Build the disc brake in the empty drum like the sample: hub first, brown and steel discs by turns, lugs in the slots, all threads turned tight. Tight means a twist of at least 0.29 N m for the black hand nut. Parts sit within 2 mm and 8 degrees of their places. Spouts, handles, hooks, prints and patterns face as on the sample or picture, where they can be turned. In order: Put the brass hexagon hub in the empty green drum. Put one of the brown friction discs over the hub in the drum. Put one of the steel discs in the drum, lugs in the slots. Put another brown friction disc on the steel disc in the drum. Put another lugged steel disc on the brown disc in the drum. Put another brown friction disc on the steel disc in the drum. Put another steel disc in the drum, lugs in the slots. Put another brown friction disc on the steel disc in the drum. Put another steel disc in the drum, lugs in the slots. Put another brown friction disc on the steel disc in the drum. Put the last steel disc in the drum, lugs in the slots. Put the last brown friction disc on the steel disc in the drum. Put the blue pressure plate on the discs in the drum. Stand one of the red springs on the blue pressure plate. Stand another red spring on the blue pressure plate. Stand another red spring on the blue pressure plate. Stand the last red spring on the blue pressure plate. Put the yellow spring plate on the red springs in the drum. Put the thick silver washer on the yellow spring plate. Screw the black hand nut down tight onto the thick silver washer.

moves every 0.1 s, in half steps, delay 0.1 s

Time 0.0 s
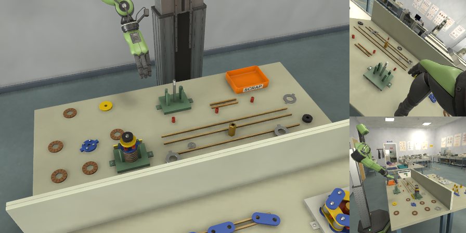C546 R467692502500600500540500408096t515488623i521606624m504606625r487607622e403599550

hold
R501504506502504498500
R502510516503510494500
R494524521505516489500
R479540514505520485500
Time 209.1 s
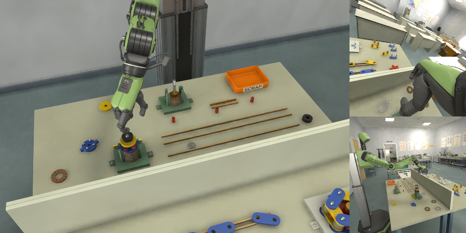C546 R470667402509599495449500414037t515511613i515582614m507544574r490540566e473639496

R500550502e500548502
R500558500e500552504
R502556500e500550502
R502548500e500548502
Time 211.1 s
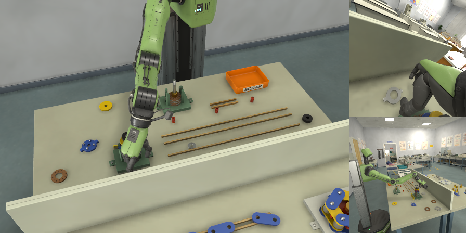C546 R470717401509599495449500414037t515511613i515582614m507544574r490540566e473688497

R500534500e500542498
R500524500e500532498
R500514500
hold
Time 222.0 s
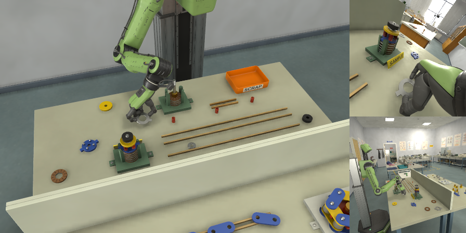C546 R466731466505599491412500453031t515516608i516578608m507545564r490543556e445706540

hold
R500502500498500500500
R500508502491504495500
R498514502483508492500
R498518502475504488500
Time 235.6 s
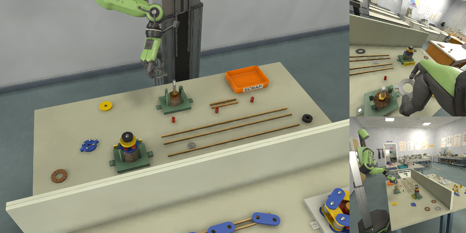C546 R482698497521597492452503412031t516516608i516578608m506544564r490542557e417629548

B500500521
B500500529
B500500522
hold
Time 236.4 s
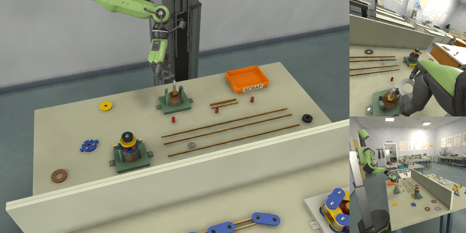C546 R489698495521597493458503409031t516516608i516578608m506544564r490542557e421630542

R502502500
R500510500
R498516502502500500500
R498512502
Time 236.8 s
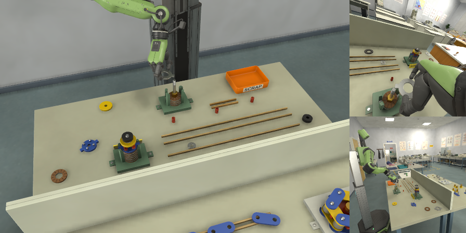C546 R489699495521597493458503409031t516516608i516578608m506544564r490542557e421631543

hold
R500502500
hold
hold
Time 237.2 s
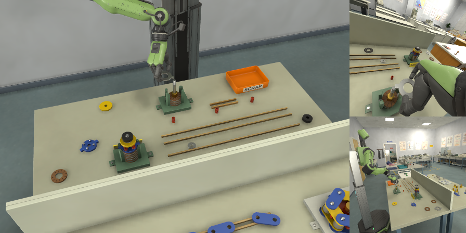C546 R489701495521598494458504409031t516516608i516578608m506544564r490542557e421632545

hold
hold
R516500498500486498500
R534500495497474494500
R542502494497466490500
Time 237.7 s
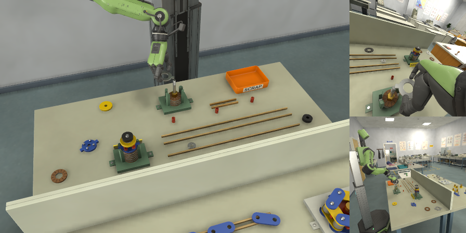C546 R490701495522597495461504408031t516516608i516578608m506544564r490542557e421632545

R542506494497464488500
R528520495497464492500
R514534499497466494500
R504550500498474496500
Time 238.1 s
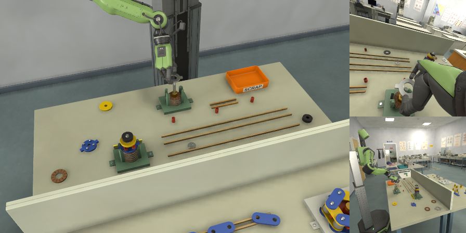C546 R498703494529596499485504401031t516516608i516578608m506544564r490542557e421632544

R500558500498484496500
R500548500498494496500
R502532500
R502522500500500498500
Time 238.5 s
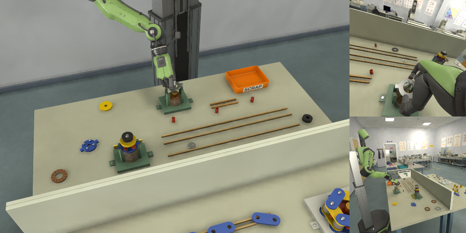C546 R498713495531595502498503400031t516516608i516578608m506544564r490542557e423639552

R500518500
R500516500
R502514500
R500508500500500500500
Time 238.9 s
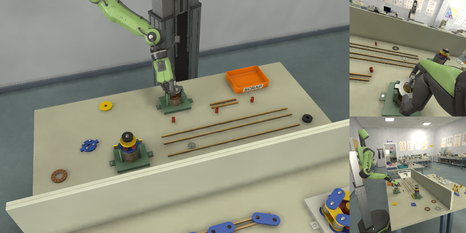C546 R498717494532595502498502400031t516516608i516578608m506544564r490542557e425643556

R500502500
hold
hold
R500496500t500502500i500498499
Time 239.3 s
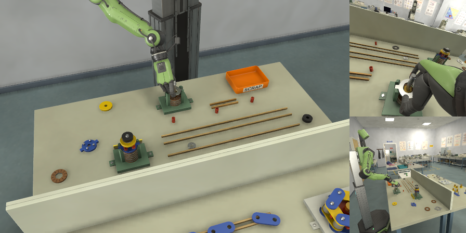C546 R498719494532595502498502400031t516516608i516578608m506544564r490542557e426644557

R500494500t500499500i500499500
R500494500t500498502i500502502
R502494500t499497504i499503505
R502492500i499504505m500499504r500499504
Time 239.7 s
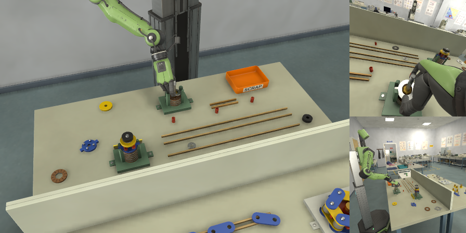C546 R498718494532595502498502400031t516515608i516578609m506544564r490542557e425643556

R500488500t500498503m500500506r500499505
R498472500500496502500i500501501m500500506r500499506
R500454500500494504500t500499501m500500506r500499505
R502440500501500508500
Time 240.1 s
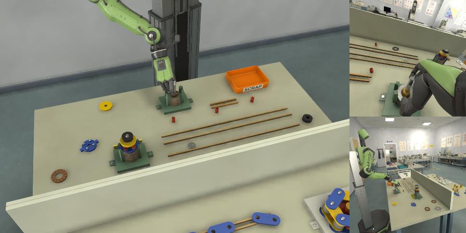C546 R498715494532595502499502400036t515512613i515582614m506544569r490541562e424640553

R502436498501512510500m500500503r500500502
R501440492499524508500
R500450476494532505500m500500501r500500501
R496466442488528505500
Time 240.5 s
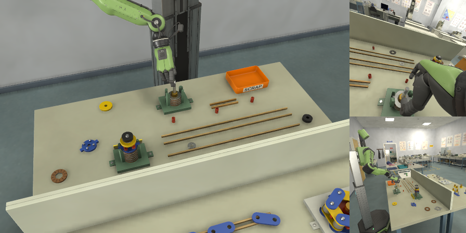C546 R498703493527596500492502400037t515511613i515582614m506543574r490540565e421630542

R493476410483520508500
R491480390481514508500
R491476386481512508500
R489470389481514510500
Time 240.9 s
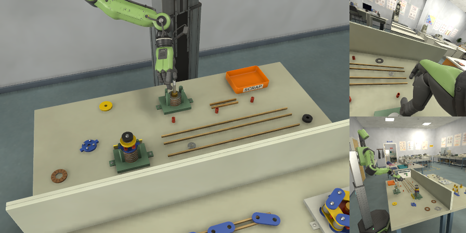C546 R496697478521597485476491403037t515511613i515582614m506543574r490540566e425636539

R487462391483514510500
R487456391483516508500
R485452393485516508500
R484448395486518505500
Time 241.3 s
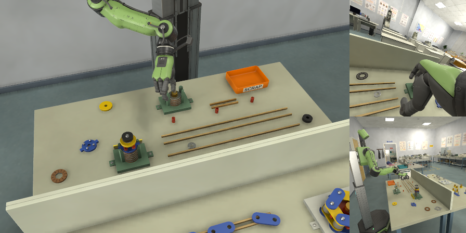C546 R494690455513595472468477408037t515511613i515582614m506543574r490540566e433642532

R480444397486518505500
R480438401488518503500
R479434406490520503500
R477430408492520501500
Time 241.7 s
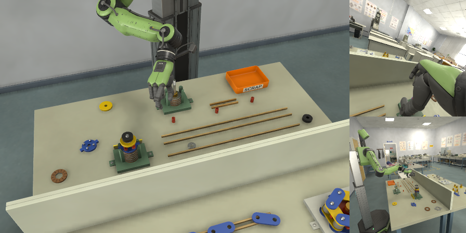C546 R490680434506593463458469415037t515511613i515582614m506543574r490540566e442646523

R477426410496520500500
R477420414498520498500
R478416418500520496500
R481412426501520492500
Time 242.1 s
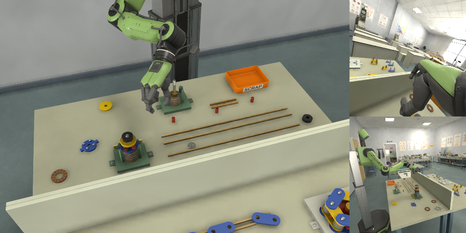C546 R486665415500592460446466423037t515511613i515582614m506543574r490540566e454645512

R483408431505518489500
R488408441507514487500
R495414450509510487500
R499430466507506487500
